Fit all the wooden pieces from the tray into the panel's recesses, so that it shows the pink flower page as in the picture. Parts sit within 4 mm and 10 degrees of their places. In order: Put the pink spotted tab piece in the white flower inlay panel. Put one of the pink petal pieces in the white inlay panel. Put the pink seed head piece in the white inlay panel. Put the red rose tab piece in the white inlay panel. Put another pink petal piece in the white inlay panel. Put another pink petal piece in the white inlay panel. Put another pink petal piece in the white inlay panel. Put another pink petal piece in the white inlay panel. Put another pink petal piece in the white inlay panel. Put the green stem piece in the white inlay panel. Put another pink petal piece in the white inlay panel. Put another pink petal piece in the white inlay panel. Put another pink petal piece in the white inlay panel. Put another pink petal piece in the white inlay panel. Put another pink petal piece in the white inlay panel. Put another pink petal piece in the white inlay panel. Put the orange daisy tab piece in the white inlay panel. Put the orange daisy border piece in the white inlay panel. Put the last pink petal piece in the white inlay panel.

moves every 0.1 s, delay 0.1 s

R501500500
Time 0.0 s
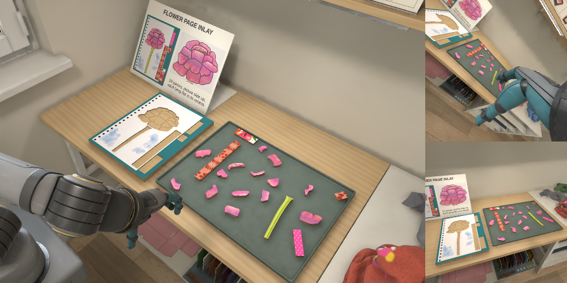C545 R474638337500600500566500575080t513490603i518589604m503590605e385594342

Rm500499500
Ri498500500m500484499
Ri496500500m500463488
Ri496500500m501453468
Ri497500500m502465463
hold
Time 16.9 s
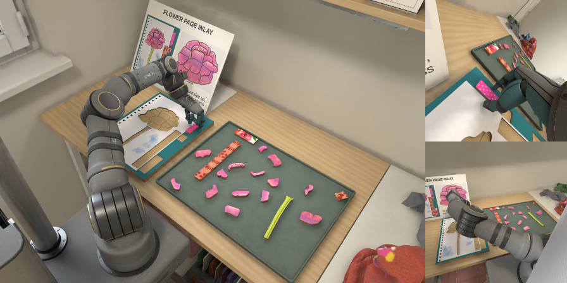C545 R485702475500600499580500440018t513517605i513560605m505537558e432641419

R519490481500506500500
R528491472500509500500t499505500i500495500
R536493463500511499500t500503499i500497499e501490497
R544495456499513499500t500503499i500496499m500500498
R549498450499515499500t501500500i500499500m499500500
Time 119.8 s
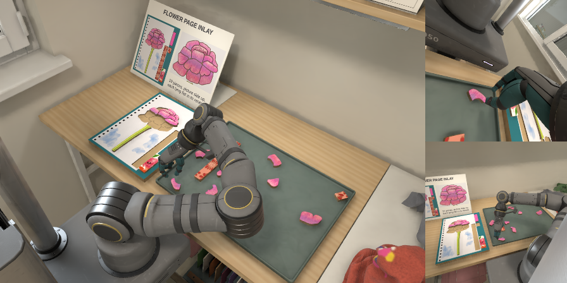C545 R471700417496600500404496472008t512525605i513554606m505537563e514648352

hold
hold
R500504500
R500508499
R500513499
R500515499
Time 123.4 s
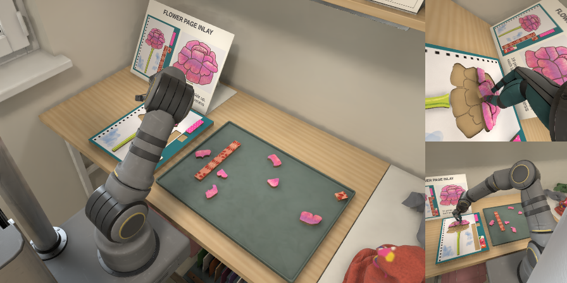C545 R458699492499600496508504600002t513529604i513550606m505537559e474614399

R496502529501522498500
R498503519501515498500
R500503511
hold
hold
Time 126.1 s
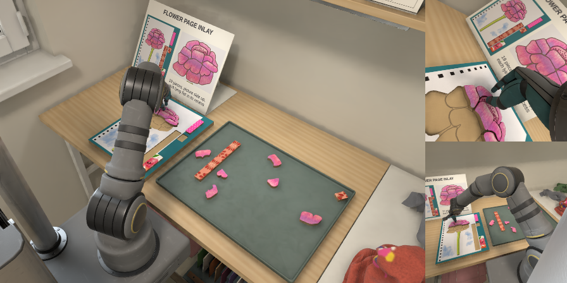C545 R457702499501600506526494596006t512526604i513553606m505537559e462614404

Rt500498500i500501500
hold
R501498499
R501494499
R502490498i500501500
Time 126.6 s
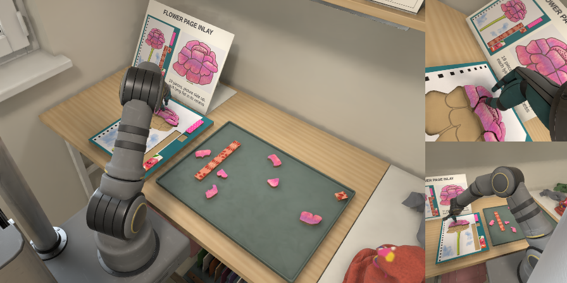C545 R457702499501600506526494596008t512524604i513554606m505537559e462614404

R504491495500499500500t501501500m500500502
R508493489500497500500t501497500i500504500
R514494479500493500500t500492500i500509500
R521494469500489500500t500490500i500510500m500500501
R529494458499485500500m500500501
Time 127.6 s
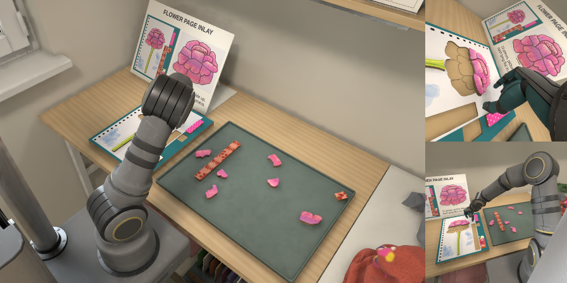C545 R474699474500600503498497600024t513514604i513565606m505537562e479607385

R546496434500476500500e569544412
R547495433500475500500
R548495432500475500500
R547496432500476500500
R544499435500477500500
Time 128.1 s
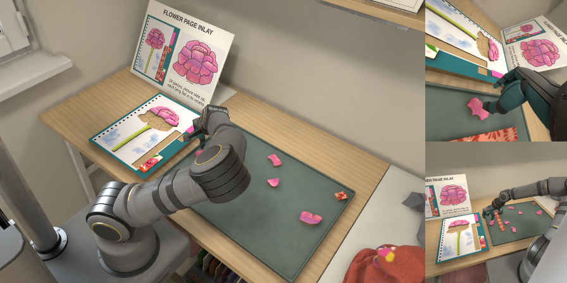C545 R494698446499600502464498593024t513514604i513565606m505537562e506626347

R540501441500479500500
R534503450499482500500
R527504461499486501500
R519505472499490501500
R513505481499493501500
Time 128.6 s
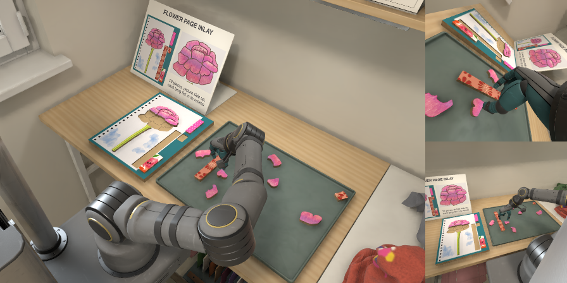C545 R507699427499600502444497582024t513514604i513565606m505537562e507639331

R507504490
R504502495
hold
hold
hold
R500504500
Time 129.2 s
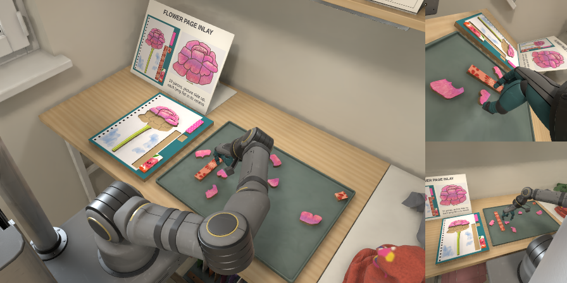C545 R509700424498600502441498580024t513514604i513565606m505537562e507640330

R500509500
R499514500
R499516500
R500514500500500499500e503508502
R500511500
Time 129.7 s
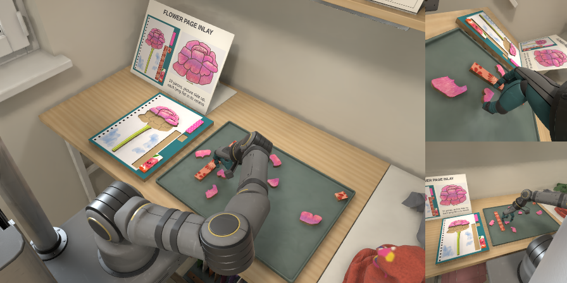C545 R509704424498600502441498580024t513514604i513565606m505537562e507642331

R501507500
hold
hold
R500500501t500504500i500496499
Rt500506500i500493499
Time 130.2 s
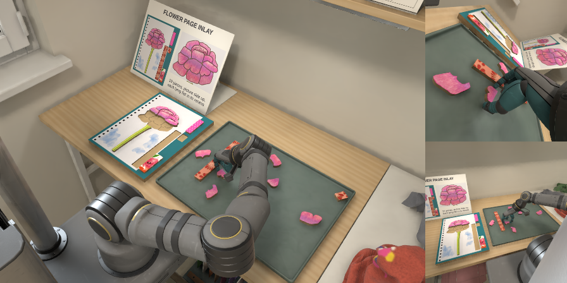C545 R509706424499600502440498580024t513514604i513565606m505537562e508643331

Ri500494500
Rt500504500i500496500
Rt500502500i500498500
Rt500503499m500500498
R500499500t500505499i500496499
R500495500m500500497
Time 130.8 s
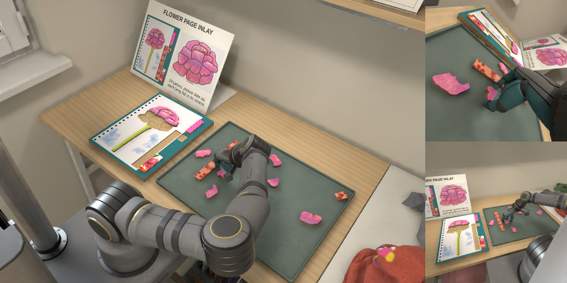C545 R509706424499600502441498580018t513518604i513560606m505537561e508643331

R500490500
R497485503
R493483508500499500500
R486482516500498500500
R479484525500497500500
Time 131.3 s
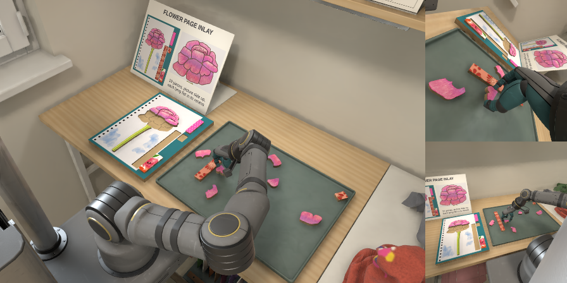C545 R508702426499600502440498580017t513518604i512560605m505537558e507642331

R470487534500496501500
R463492542500495500500
R456495549500495500500
R452498554500494500500e510494555
R449499557500494500500
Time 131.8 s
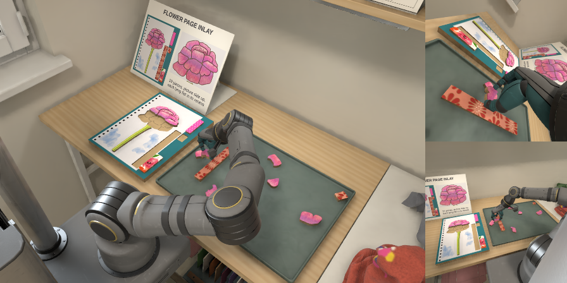C545 R495698440499600501436499577017t513518604i512560605m505537558e510637342

R448500558501494501500
R448500558501494500500
R448500557501494500500
R451500554501494500500
R455501550501495500500e487506558
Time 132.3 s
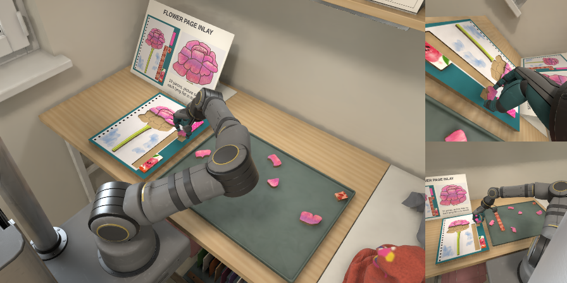C545 R473698464499600501429499570017t513518604i512560605m505537558e509635372

R462503542501496500500
R470504534501497500500
R479505524500497500500
R486505516
R492504509
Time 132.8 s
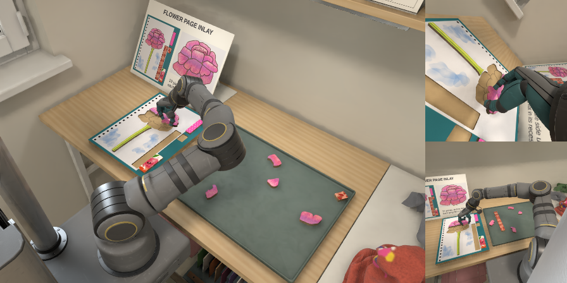C545 R461699476499600501426499567017t513518604i512560605m505537558e505637386

hold
R499500501501500500500
hold
hold
hold
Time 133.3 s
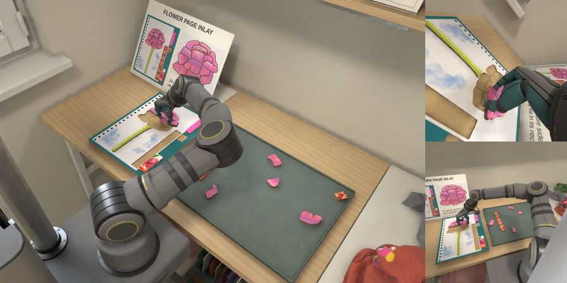C545 R460700478499600501425498567017t513518604i512560605m505537558e504638389

R501501500500499501500
R501503499
R501505499
R501506499
hold
hold
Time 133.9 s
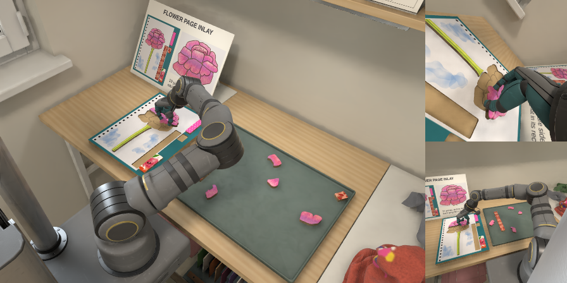C545 R460702478498600501425498566017t513518604i512560605m505537558e505640389

hold
hold
R502502501500502500500
R504503503501504500500
R504505503
R503505502
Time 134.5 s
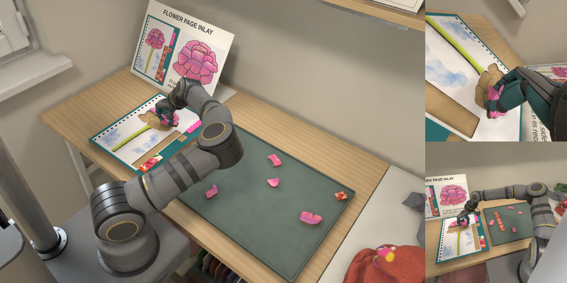C545 R460703478498600501426498568017t513518604i512560605m505537558e505639389

R501504500t499504500
Rt499503500i501497500
Rt500501500i500499500
Rt501500500i500501500
Rt501498500i500501500
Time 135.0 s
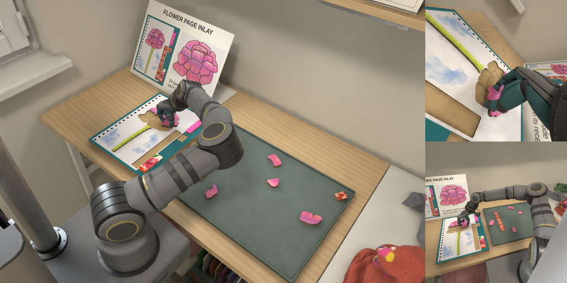C545 R461704478498600502427497568018t512518605i513561605m505537558e505640389

Rt501498500i500502500
Rt500497500i500502500
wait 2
Rt500497500
hold
R501499500
R501495500
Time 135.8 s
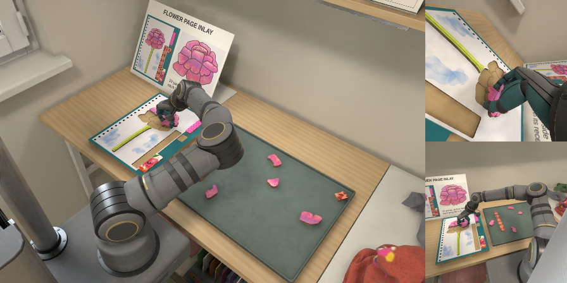C545 R461704478498600502427497568021t513516604i512563605m505537558e505640389

R502490499t500497500
R505487497
R509487493499499500500i500501500m500500501
R518488486499498500500m500500502
R529489479500497500500i500501500m500500503
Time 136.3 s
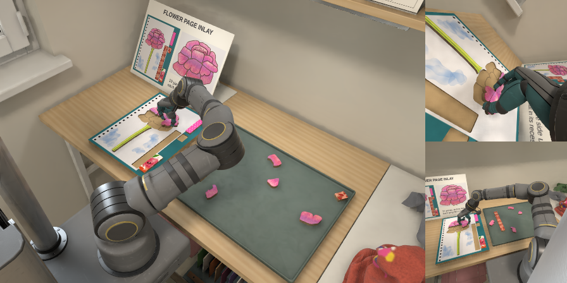C545 R462701477498600502427498568024t513514604i512564605m505537559e505638388

R540491470500496501500
R550493463500494500500m500500502e518511459
R558496457500493500500
R563498453500493500500
R567499451499492500500
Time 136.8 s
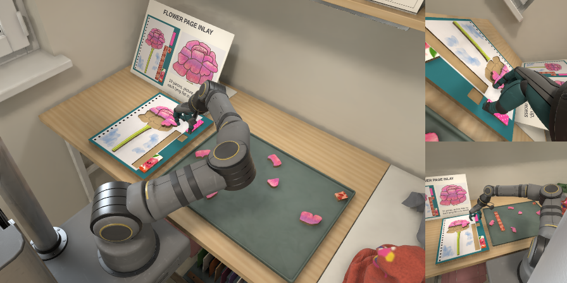C545 R479698465498600502423497563024t513513604i512565605m505537562e511640375

R568500450499492500500
R568500450499492500500e506515463
R568500449499492500500
R569500449499492500500
R569500449499492500500
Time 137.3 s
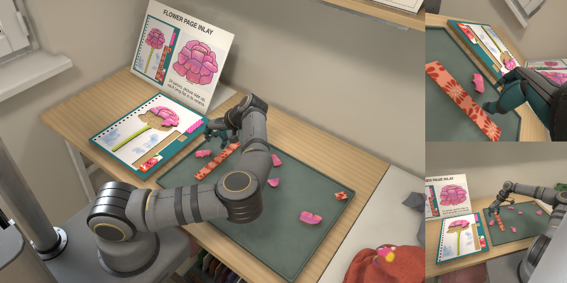C545 R505698446498600502417497555025t513513604i512565605m505537562e514646359

R569500449499492500500
R568500449499492500500
R564501452500493499500e501509495
R559502456500493499500e502510502
R550504463
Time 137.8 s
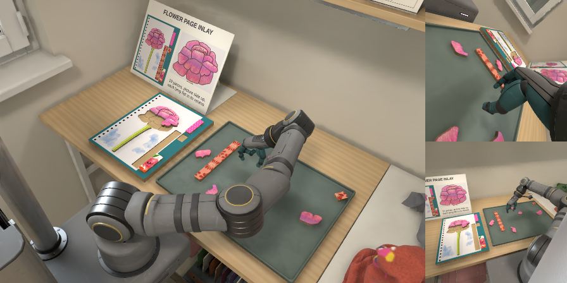C545 R532698428498600502411497546025t513513604i512565605m505537562e515649352

R540505470499495500500
R529506478
R519506486
R511504493499499499500
hold
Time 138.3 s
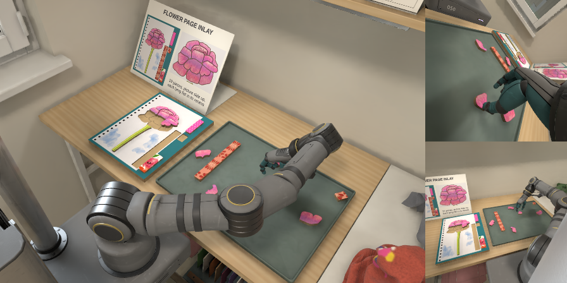C545 R545700418497600501409497542025t513513604i512565605m505537562e515652355

hold
hold
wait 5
R499504500
R499508500
R499513499
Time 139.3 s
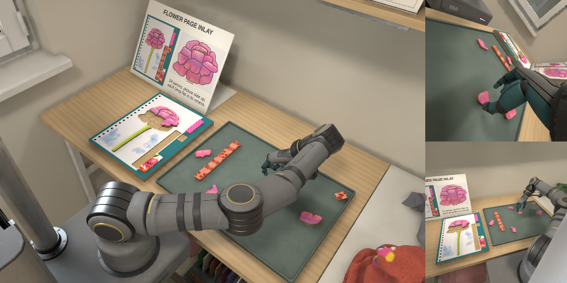C545 R546700417498600501409498541025t513513604i512565605m505537562e515652355

R499515499
R499514499
R500512500t500503500i500497500
Rt500505500i500495500
Rt500505500i500494500
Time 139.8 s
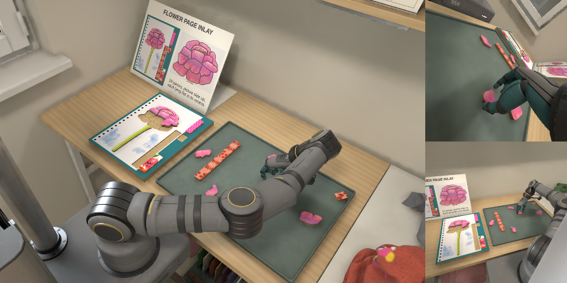C545 R546705417498600501409498541024t513514604i512564605m505537562e515654355

R500501500t500505500i500494500
Rt500501500i500498500
Rt500503499i501496499m500500499
R500499500t500505499i501494499m500500497
R500495500
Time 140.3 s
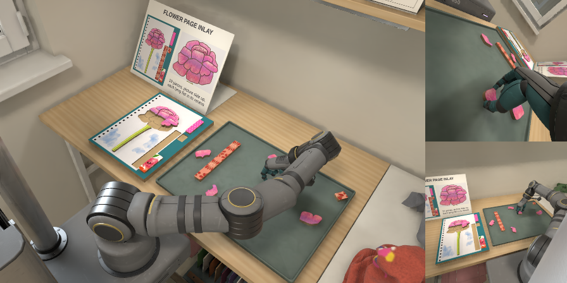C545 R546706417498600501409498541019t513517604i513560605m505537562e515654355

R499490501i500495499
R496485503
R491482507500502500500
R482482514500505500500
R473483521500507500500e498491489
